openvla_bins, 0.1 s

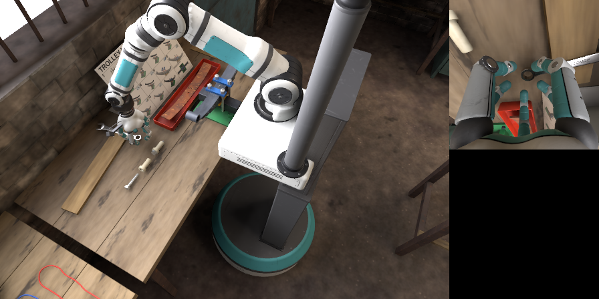R -356 -58 1261, 5 54 84, 4 -84 54, 53, tips 0 -35 147, 33 -11 147, 20 28 147, -20 28 146, -33 -11 147. Base. Camera 1923, 0 -53 -85

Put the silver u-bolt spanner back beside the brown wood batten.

128 130 131 128 128 128 85 128 128 128 128 128 128 128 128 128 128 128 128 128 128 128 128 128 128
